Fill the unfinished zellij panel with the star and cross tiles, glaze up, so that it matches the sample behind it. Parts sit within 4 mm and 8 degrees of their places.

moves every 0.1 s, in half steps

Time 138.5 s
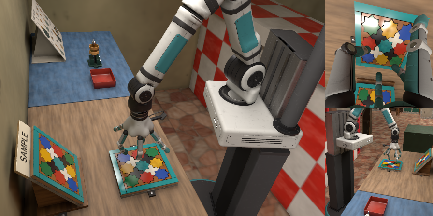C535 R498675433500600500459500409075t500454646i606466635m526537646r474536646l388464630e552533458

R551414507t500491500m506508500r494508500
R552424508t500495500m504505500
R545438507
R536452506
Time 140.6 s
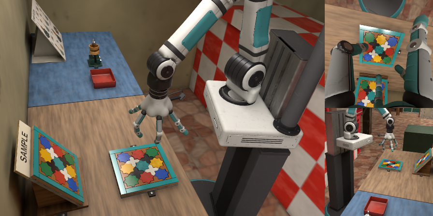C535 R510656434500600500459500409090t500447646i606466635m531543646r469543646l388464630e577524469

done
